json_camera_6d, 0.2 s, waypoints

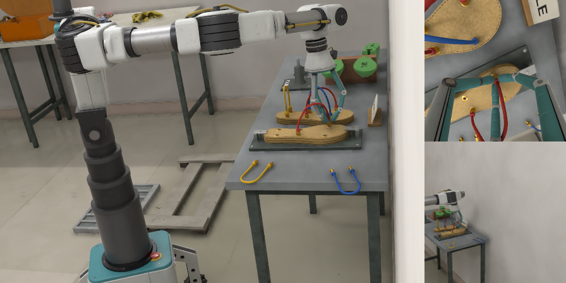R 336 -66 1578, 20 93 29, 30 22 -93, 6, tips 0 -7 198, 10 6 199, -7 5 199. Base. Camera 1511, -16 -90 -42
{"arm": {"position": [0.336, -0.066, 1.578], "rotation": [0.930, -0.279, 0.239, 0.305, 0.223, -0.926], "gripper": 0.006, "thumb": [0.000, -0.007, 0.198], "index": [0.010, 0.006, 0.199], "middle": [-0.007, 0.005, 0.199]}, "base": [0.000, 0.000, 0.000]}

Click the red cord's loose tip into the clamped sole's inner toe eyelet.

{"arm": {"position": [0.337, -0.056, 1.584], "rotation": [0.931, -0.275, 0.241, 0.306, 0.222, -0.926], "gripper": 0.000, "thumb": [0.000, 0.003, 0.195], "index": [-0.004, -0.002, 0.193], "middle": [0.008, -0.004, 0.192]}, "base": [0.000, 0.000, 0.000]}
